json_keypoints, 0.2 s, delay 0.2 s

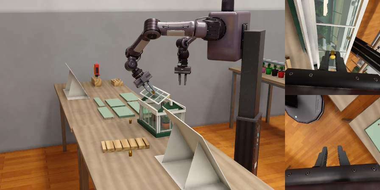R 416 -200 212, 0 0 -100, 97 24 0, 26. L 429 213 239, -57 -26 -78, -49 -66 57, 14. Base. Camera -529 1904 732, 50 -83 -26, -86 -52 -1
{"right": {"points": [416.0, -199.2, 331.8, 393.5, -205.1, 211.8, 438.2, -194.0, 211.7]}, "left": {"points": [498.1, 243.3, 332.9, 421.0, 201.3, 249.3, 437.8, 224.0, 229.5]}, "base": [0.0, 0.0, 0.000]}

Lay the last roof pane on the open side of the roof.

{"right": {"points": [415.8, -199.4, 331.7, 393.4, -205.3, 211.8, 438.1, -194.2, 211.7]}, "left": {"points": [498.5, 246.8, 314.5, 425.0, 209.7, 226.7, 435.0, 223.2, 214.9]}, "base": [0.0, 0.2, 0.000]}
